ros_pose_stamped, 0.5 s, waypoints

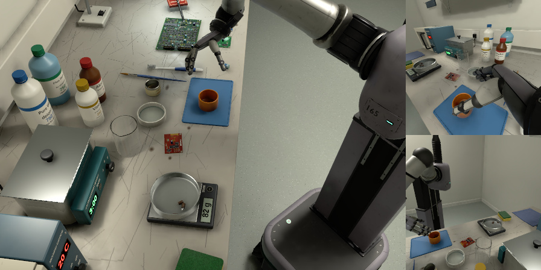R 268 -450 971, 40 68 -62, 86 -50 0, 81, tips 13 -9 104, 18 87 105, 3 87 105, -10 88 103. Camera 784 201 1671, -39 -51 -77, -79 61 0
pose: {position: {x: 0.2679, y: -0.4504, z: 0.9710}, orientation: {x: -0.780, y: -0.449, z: -0.378, w: 0.216}}
gripper: {position: 0.0806}
thumb: {thumb_x: 0.0129, thumb_y: -0.0089, thumb_z: 0.1037}
index: {index_x: 0.0179, index_y: 0.0868, index_z: 0.1050}
middle: {middle_x: 0.0035, middle_y: 0.0872, middle_z: 0.1052}
ring: {ring_x: -0.0103, ring_y: 0.0879, ring_z: 0.1026}

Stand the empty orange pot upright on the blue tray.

pose: {position: {x: 0.2628, y: -0.4591, z: 0.9979}, orientation: {x: -0.779, y: -0.449, z: -0.380, w: 0.217}}
thumb: {thumb_x: 0.0130, thumb_y: -0.0089, thumb_z: 0.1037}
index: {index_x: 0.0179, index_y: 0.0872, index_z: 0.1049}
middle: {middle_x: 0.0035, middle_y: 0.0875, middle_z: 0.1052}
ring: {ring_x: -0.0102, ring_y: 0.0879, ring_z: 0.1024}
